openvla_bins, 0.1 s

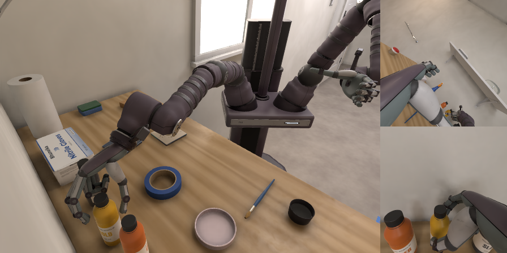R -190 190 485, 10 99 0, -92 9 -39, 61, tips 15 4 140, 24 80 141, 6 80 141, -9 32 70, -22 32 63. L 407 -143 632, -96 -2 -26, -22 -47 85, 114, tips 15 48 120, 21 -133 123, 4 -133 123, -13 -134 119, -31 -134 100. Camera 1427, 0 -83 -56

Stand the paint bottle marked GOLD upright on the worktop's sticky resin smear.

128 129 128 128 128 128 97 129 139 128 128 118 128 128 119 128 128 128 128 128 128 128 128 128 128 128 128 128 255 128 128 128 128 128 128 128 128 128 128 128 128 128 128 128
